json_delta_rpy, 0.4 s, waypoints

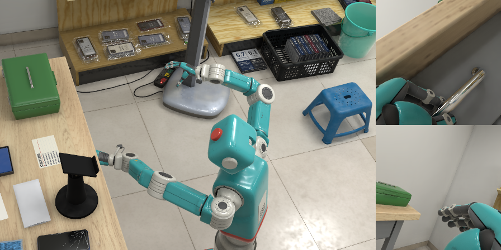R 443 -237 1002, 60 47 -64, 79 -28 54, 63, tips 10 -8 81, 14 70 82, 3 70 83, -8 70 80, -19 69 68. L 609 87 774, 77 15 -62, -54 -35 -76, 2, tips 10 -25 83, 14 -39 84, 3 -34 83, -8 -32 81, -18 -35 73. Camera -65 1132 2433, 19 -63 -76, -90 -42 12

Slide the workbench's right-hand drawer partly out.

{"right": {"position": {"x": 0.8, "y": 0.1, "z": -0.3}, "rotation": {"roll": -0.1, "pitch": 0.0, "yaw": 0.0}, "thumb": {"thumb_x": -0.1, "thumb_y": 0.2, "thumb_z": 0.1}, "index": {"index_x": 0.8, "index_y": 0.3, "index_z": -0.2}}, "left": {"position": {"x": 0.5, "y": -0.3, "z": -1.2}, "grip": 0.00, "thumb": {"thumb_x": 7.0, "thumb_y": -36.9, "thumb_z": -31.0}, "index": {"index_x": -2.9, "index_y": 28.7, "index_z": -17.3}, "middle": {"middle_x": 1.0, "middle_y": 9.6, "middle_z": -6.4}, "ring": {"ring_x": 0.0, "ring_y": 3.8, "ring_z": -1.0}, "little": {"little_x": 2.2, "little_y": 6.0, "little_z": -1.3}}}
